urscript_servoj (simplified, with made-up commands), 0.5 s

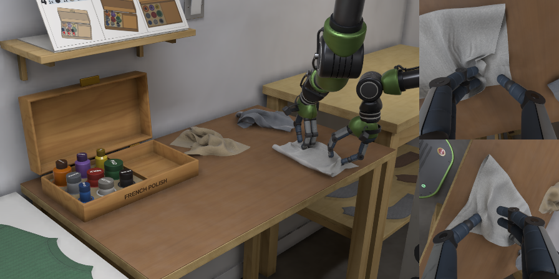R joints -29 -25 98 -1 -78 -11, 300 -87 851, 43 36 -83, 63 53 56, 27, tips 0 -23 146, 12 21 147, -12 22 147. L joints -45 15 55 -26 -35 -141, 461 -115 840, 0 0 -100, 93 -37 0, 30, tips 0 23 146, 12 -27 147, -12 -23 147. Torso joints 826. Base. Camera -589 1169 1527, 71 -59 -39, -64 -77 1
right: servoj([-0.4987, -0.4396, 1.7103, -0.0214, -1.3696, -0.1965])
right: rq_move(199)
right: set_thumb([0.000, -0.023, 0.146])
right: set_index([0.012, 0.021, 0.147])
right: set_middle([-0.012, 0.022, 0.147])
left: servoj([-0.7783, 0.2567, 0.9684, -0.4536, -0.6143, -2.4551])
left: rq_move(193)
left: set_thumb([0.000, 0.023, 0.146])
left: set_index([0.012, -0.027, 0.147])
left: set_middle([-0.012, -0.023, 0.147])
set_torso([0.826])
set_base([0.000, 0.000, 0.0000])

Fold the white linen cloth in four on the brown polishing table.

right: servoj([-0.4966, -0.4599, 1.7321, -0.0217, -1.3715, -0.1984])
right: rq_move(168)
right: set_thumb([0.000, -0.032, 0.146])
right: set_index([0.012, 0.031, 0.147])
right: set_middle([-0.012, 0.031, 0.147])
left: servoj([-0.7705, 0.2783, 0.9382, -0.4524, -0.6036, -2.4598])
left: rq_move(163)
left: set_thumb([0.000, 0.033, 0.146])
left: set_index([0.012, -0.030, 0.146])
left: set_middle([-0.012, -0.031, 0.147])
